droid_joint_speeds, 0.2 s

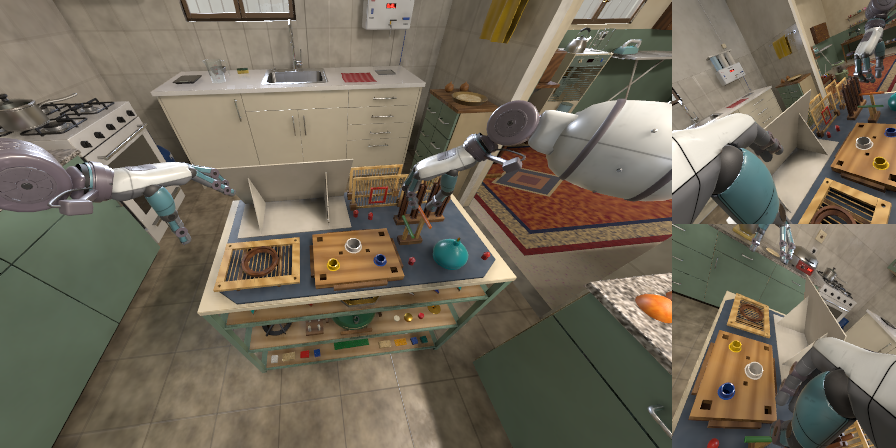R joints 105 81 -81 112 107 -56 -33, 616 -367 222, 0 1 -100, 52 85 0, 20, tips 22 38 153, 30 78 154, 6 79 154. L joints 115 72 -91 122 90 -36 10, 646 181 280, 8 -29 -95, -72 65 -25, 119, tips 21 14 152, 30 -130 154, 6 -130 154. Torso joints 451. Base. Head -14 46. Camera 209 -19 629, 68 -16 -72, -24 -97 0

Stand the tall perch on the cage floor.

[-0.05, -0.16, 0.09, -0.45, 0.45, -0.43, -1.01, 0.80, 0.000, 0.000, 0.000, 0.000, 0.000, 0.000, 0.000, 0.000, 0.000, 0.00, 0.00, 0.00, 0.00, 0.00, 0.00, 0.00, 0.00, 0.000, 0.000, 0.000, 0.000, 0.000, 0.000, 0.000, 0.000, 0.000, 0.000, 0.000, 0.000, 0.00, 0.00, 0.00]
